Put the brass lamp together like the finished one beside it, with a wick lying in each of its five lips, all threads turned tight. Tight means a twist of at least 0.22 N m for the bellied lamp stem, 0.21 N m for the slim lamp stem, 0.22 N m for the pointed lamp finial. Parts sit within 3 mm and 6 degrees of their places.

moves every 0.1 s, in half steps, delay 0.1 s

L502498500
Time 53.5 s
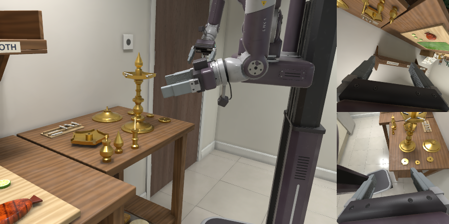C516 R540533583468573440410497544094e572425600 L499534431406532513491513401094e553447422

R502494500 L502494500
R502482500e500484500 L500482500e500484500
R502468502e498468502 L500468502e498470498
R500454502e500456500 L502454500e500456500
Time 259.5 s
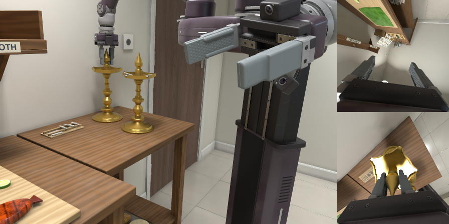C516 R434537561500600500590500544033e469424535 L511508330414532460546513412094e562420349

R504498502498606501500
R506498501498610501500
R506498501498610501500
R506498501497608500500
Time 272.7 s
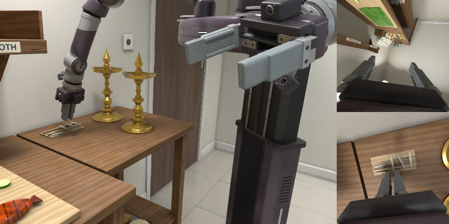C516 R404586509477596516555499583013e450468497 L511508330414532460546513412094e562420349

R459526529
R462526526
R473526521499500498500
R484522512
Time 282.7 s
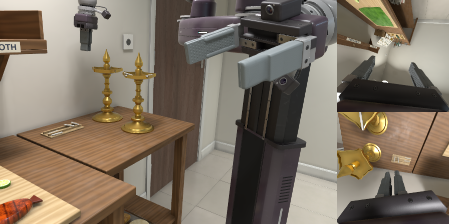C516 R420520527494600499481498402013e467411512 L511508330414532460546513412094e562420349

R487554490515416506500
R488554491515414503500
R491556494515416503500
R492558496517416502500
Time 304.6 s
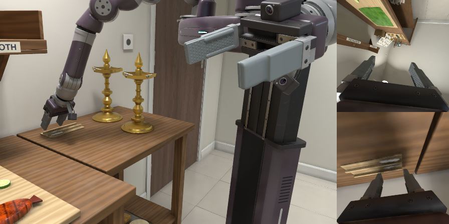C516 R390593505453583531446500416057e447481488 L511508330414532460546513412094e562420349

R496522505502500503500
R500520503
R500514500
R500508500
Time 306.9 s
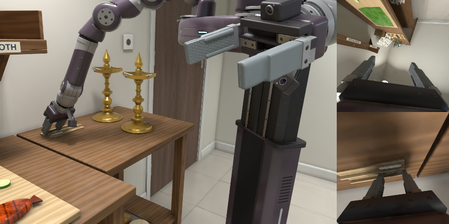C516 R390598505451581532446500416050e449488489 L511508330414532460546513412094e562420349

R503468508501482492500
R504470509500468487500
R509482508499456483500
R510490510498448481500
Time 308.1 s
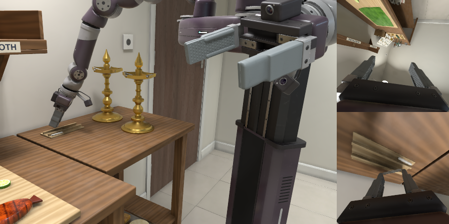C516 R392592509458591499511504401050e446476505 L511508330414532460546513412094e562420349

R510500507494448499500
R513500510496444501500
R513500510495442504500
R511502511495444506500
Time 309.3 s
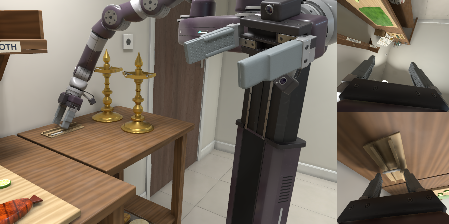C516 R396595513468588465574500433061e452487520 L511508330414532460546513412094e562420349

hold
R500484500502510499500
R500470500504524495500
R501470502506546491500
R504478505507562490500
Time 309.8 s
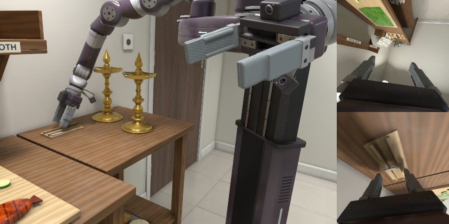C516 R396593513466589468569500427061e450482519 L511508330414532460546513412094e562420349

R504484505508564491500
R505486504506556495500
R505488504506552498500
R504488505506546501500
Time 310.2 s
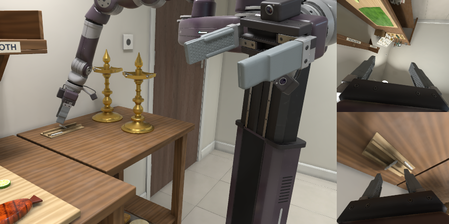C516 R396589513462592489532502405061e446472513 L511508330414532460546513412094e562420349

R502490503504540502500
R504490502504538505500e509496473
R504490502502538506460
R502488503502548509460
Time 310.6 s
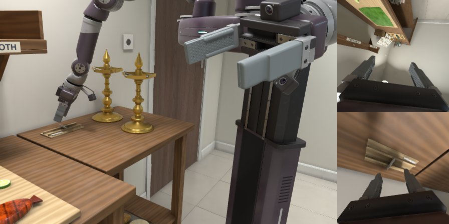C516 R396587514460591504502505400061e447470506 L511508330414532460546513412094e562420349

R506486505504564515473
R509482506505572519500
R511482504505572524500
R508488501504560525500
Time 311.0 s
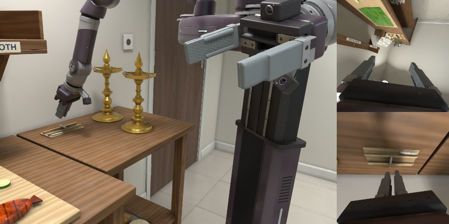C516 R397584514457587523461506408013e446468498 L511508330414532460546513412094e562420349

R510502500503542520500
R506506501501524512500
R503504500501510504500
hold
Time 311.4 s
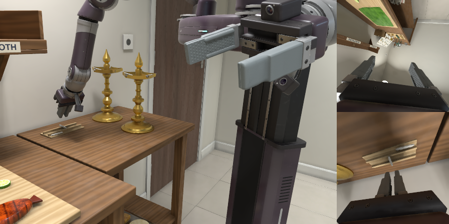C516 R398584514456580540434501425013e446471491 L511508330414532460546513412094e562420349

hold
hold
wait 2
R496506508500498500500 Le497500510
R491516512500494500500
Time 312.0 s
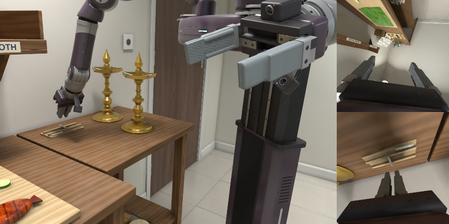C516 R398584514456580540433500426013e446472491 L511508330414532460546513412094e562420349

R486524518499492498500
R482524519497490500500
R483526518498492501500
R488526514500494500500
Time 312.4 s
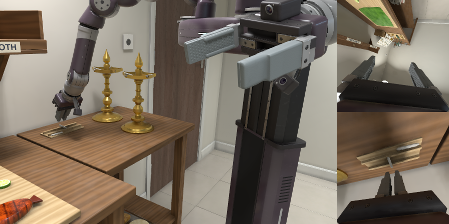C516 R395589517454581538437500423013e446477494 L511508330414532460546513412094e562420350

R493524508500496500500
R500520503
R501514502
R503508500
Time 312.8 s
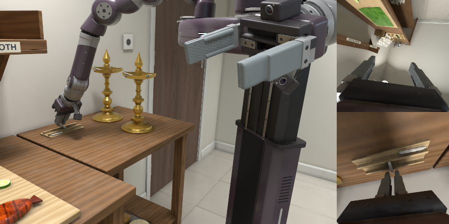C516 R393595519454581536439500421013e448483496 L511508330414532460546513412094e562420350

R500502500
hold
R501500502
hold
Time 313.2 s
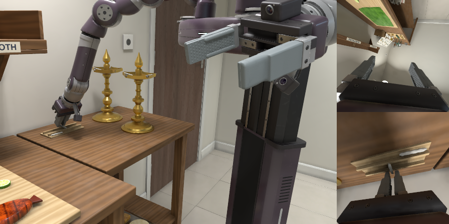C516 R393595519453581536439500421013e448485496 L511508330414532460546513412094e562420350

hold
R503500500500500500487
hold
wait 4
R508472507
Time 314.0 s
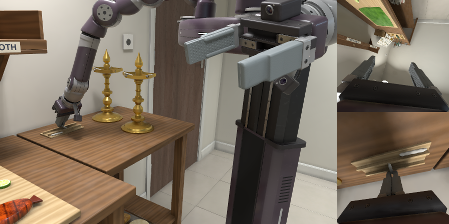C516 R393595519453581536439500421006e448485496 L511508330414532460546513412094e562420350

R514440512499502498500
R522410519496506498500
R533400527495508496500
R540394532495510494500
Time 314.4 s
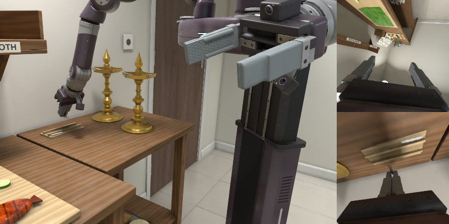C516 R396585520454581536438500422006e446472498 L511508330414532460546513412094e562420350

R542396536495510494500
R545396536495510494500
R546398538495512494500
R548398539495512494500
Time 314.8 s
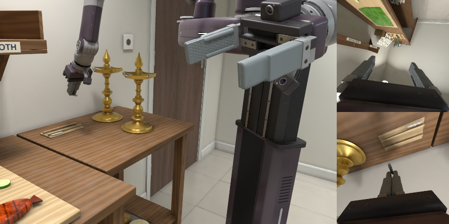C516 R404564527459584535433499426006e448448503 L511508330414532460546513412094e562420350

R552402541495510494500
R557406545496510495500
R560412549496510495500
R568424556495510494500
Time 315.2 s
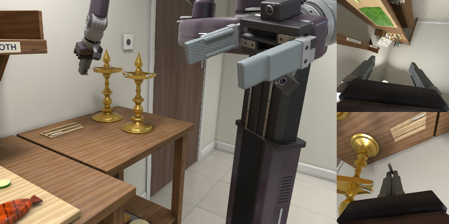C516 R414543535465587535428498431006e456427509 L511508330414532460546513412094e562420350

R577438562495512494500
R585462568496512495500
R586486570496510495500
R572508558498508494500
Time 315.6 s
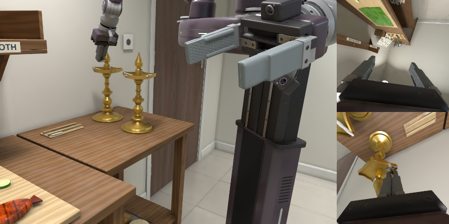C516 R431531548471589534423498437006e468413517 L511508330414532460546513412094e562420350

R551518544499506496500
R528516524
hold
hold
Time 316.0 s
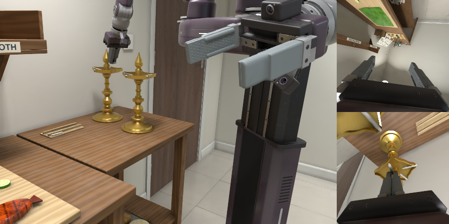C516 R440533556474590534420499439006e473414525 L511507330414532460546513412094e562420350

hold
hold
hold
hold
R497508502
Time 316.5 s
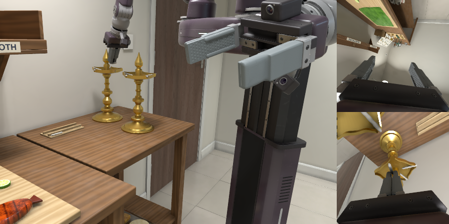C516 R440533555474590534420500439006e473414525 L511508330414532460546513412094e562420350

R492518503
R488524504500502497500
R486524505
R491526504
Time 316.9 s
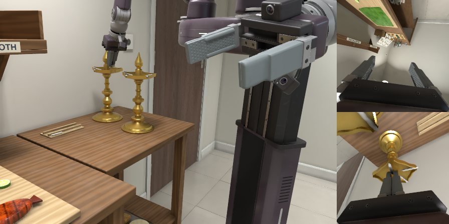C516 R438537556475591534420501440006e470417526 L511508330414532460546513412094e562420350

R497522502
R500518503
R500512503
hold
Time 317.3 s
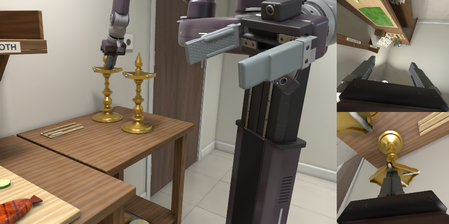C516 R437542557475591534420501440006e468422527 L511508330414532460546513412094e562420350

R502500499500500500510
R502498499500500500507
hold
hold
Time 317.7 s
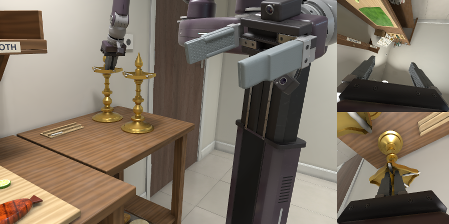C516 R438542557475591534420501440013e467422527 L511508330414532460546513412094e562420350

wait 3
R494478489496498498500
R484458472490496497500
R465460444483490498500
R448478416475486497500
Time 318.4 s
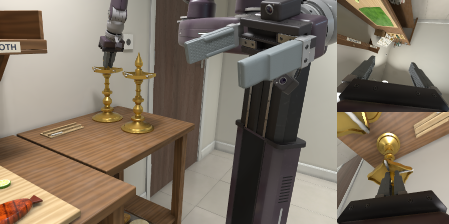C516 R435537553476592530421499439013e468418525 L511507330414532460546513412094e562420350

R439502403474482499500
R438518409478484504500
R461514442485490504500
hold
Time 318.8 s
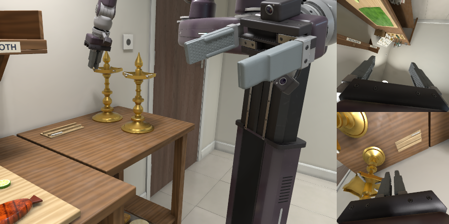C516 R425538536474596514427490432013e465418518 L511508330414532460546513412094e562420350

R499498498497498502500
hold
hold
hold
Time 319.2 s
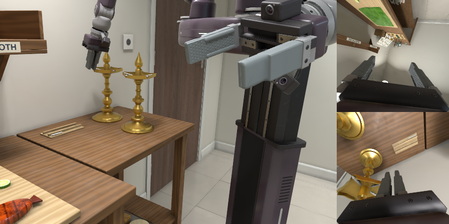C516 R423538534472596510429487431013e466419517 L511508330414532460546513412094e562420350

Re508504497
R500498500e517510492
Re529516488
Re502502499
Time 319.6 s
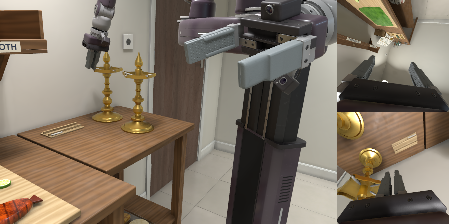C516 R422538534472596510429487431013e466419517 L511508330414532460546513412094e562420350

Re509506498
hold
R493508488500498500540
R473530458498492501540
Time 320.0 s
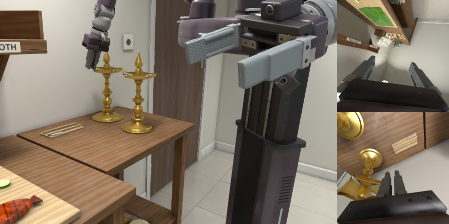C516 R422538533472596510429487431014e466419517 L511508330414532460546513412094e562420350

R455550431498488501530
R449562423497486500500
R449568426497486500500
R451572429497486500500e462576461
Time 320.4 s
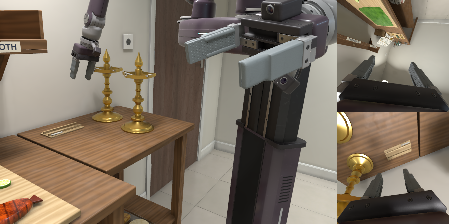C516 R414550520472596507435486425057e459428511 L511508330414532460546513412094e562420350

R456574433498486494500
R461572436497488480500
R467568440497488470500
R470566447498488464500
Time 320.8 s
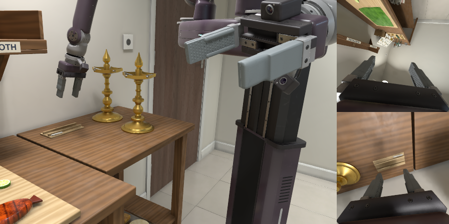C516 R405565507480598502441490420057e447442503 L511507330414532460546513412094e562420351

R482560453495490466500
R489546466492492476500
R494532479493496485500e510574493
R498516491
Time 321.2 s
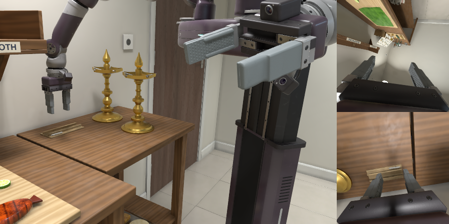C516 R401577499502600498445500416057e443462498 L511508330414532460546513412094e562420351

hold
hold
hold
hold
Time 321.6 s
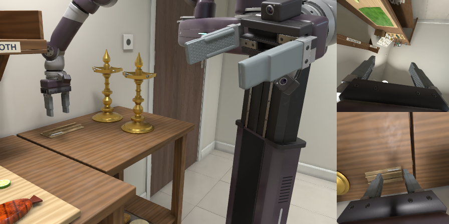C516 R401578498504600497445500416057e445468497 L511508330414532460546513412094e562420350

hold
R500498503
hold
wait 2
R501506502e500508500 L501506502e500508500
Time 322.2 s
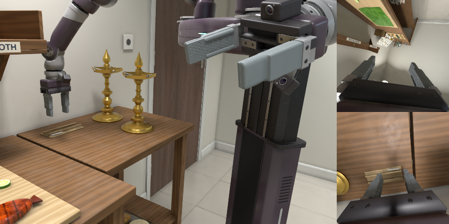C516 R401578498503600497445500416057e445468497 L511508330414532460546513412094e562420350

R501520502e500524500 L501522502e500524500
R503536500e500538500 L501536502e500538500
R501544502e500546500 L501544502e500546500
R501542502e500544500 L503542500e498542501
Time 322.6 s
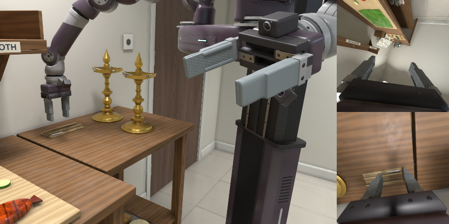C516 R401584498503600497445500416057e445472497 L511513330414532460546513412094e562425350

R501530502e500532500 L503530500e500532503
L504512502
hold
hold
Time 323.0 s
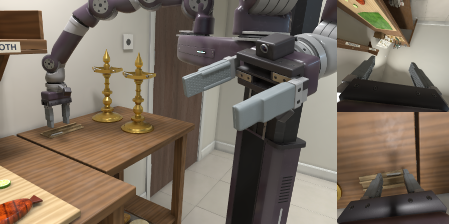C516 R401589498503600497445500416057e445479498 L511519330414532460546513412094e562431350

L501500502
hold
R500502500
R500508500
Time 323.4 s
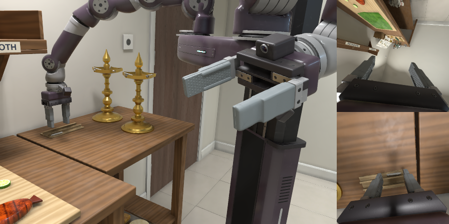C516 R401589498503600497445500416057e445479497 L511519330414532460546513412094e562431350

R500516503502500499500
R498522504
R498524504502500499500
R497524502
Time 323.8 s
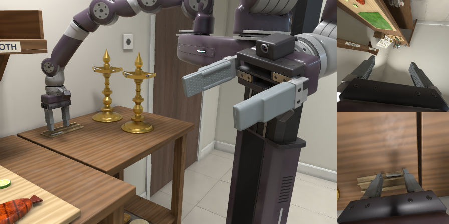C516 R400593499504600498445501416057e445483497 L511519330414532460546513412094e562431350

R500526503
R501524502
R501520502
R500514500
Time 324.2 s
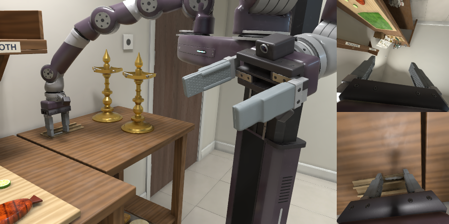C516 R400598499505600499445501416057e446490497 L511519330414532460546513412094e562431350

R500508500
hold
hold
hold
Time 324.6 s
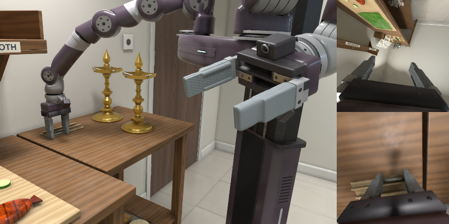C516 R400600499504600499445501416057e447493497 L511519330414532460546513412094e562432350

hold
hold
hold
R500500503
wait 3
R501500502500500500489
